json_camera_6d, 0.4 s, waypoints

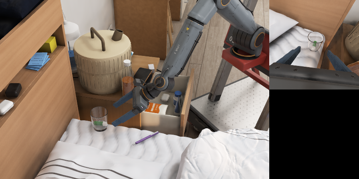R -85 111 1594, -76 51 39, 0 -61 79, 116. Camera 1638, -3 -79 -62
{"arm": {"position": [-0.085, 0.111, 1.594], "rotation": [-0.644, -0.603, -0.470, -0.004, -0.612, 0.790], "gripper": 0.116}}

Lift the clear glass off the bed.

{"arm": {"position": [-0.164, 0.158, 1.630], "rotation": [-0.643, -0.603, -0.472, -0.004, -0.613, 0.790], "gripper": 0.116}}
